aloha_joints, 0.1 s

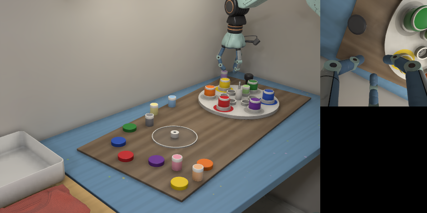R joints 21 45 66 4 60 -113, 569 -226 86, 0 1 -100, 1 100 1, 43, tips 0 -30 147, 26 15 147, -25 15 147. Torso joints 230. Base. Camera -218 1215 628, 57 -71 -41, -77 -63 1
[0.370, 0.794, 1.149, 0.077, 1.041, -1.969, 0.30, 0.000, -0.030, 0.147, 0.026, 0.015, 0.147, -0.025, 0.015, 0.147, 0.230, 0.000, 0.000, 0.000]

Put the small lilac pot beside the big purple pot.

[0.384, 0.919, 0.905, 0.077, 1.153, -2.114, 0.30, 0.000, -0.030, 0.147, 0.025, 0.015, 0.147, -0.026, 0.015, 0.147, 0.230, 0.000, 0.000, 0.000]
